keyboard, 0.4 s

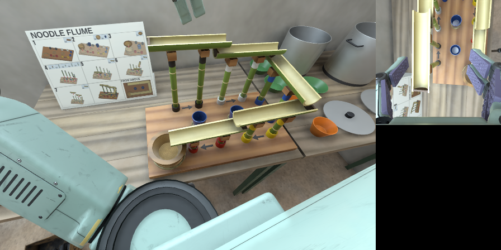R -3 93 375, 34 91 24, 20 18 -96, 94. Base. Head -22 54. Camera 508, 0 81 59, 100 0 0

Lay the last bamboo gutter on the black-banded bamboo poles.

> r5 s9 i4 z6
